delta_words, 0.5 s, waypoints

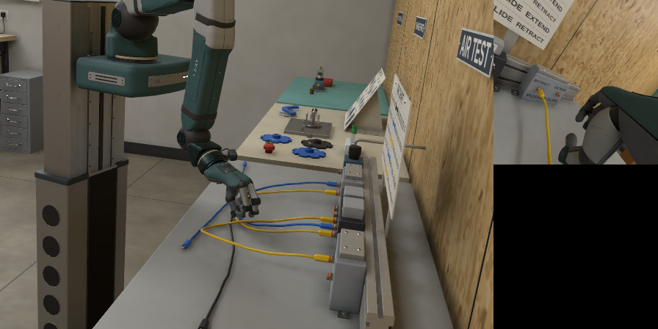R 43 476 1191, 34 91 -25, 49 -39 -78, 14, tips 18 27 106, 17 67 108, 6 43 74. Base. Camera 582, 2 28 96, 100 -9 0

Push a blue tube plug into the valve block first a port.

R left 76 down 12 away 31 tipnear 18 ccw 14 tipleft 23 close 1t500499500i500500500m500500500 B500500500
